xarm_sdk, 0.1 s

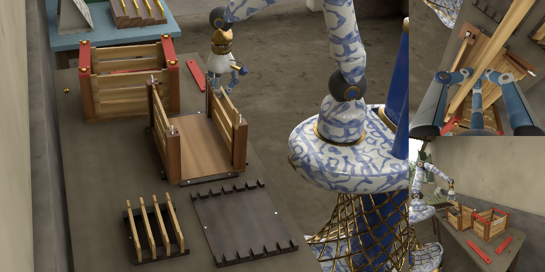R 397 -170 1060, 0 1 -100, 100 1 0, 5, tips 0 -15 146, 7 5 144, -7 5 144. Base. Camera 819 1202 1953, -21 -78 -59, -97 26 0
arm.set_servo_cartesian([397.0, -170.0, 1060.1, 179.9, -0.4, 90.5])
arm.set_gripper_position(30)
arm.move_thumb(0.0, -15.1, 146.1)
arm.move_index(6.8, 4.7, 143.5)
arm.move_middle(-6.6, 4.7, 143.7)
base.move(0.0, 0.0, 0.0)

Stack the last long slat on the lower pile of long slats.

arm.set_servo_cartesian([372.7, -227.8, 1053.4, 180.2, 0.0, 90.5])
arm.set_gripper_position(0)
arm.move_thumb(0.0, 2.4, 137.0)
arm.move_index(3.8, -7.3, 138.5)
arm.move_middle(-3.5, -8.1, 138.7)
base.move(0.0, 0.1, 0.0)
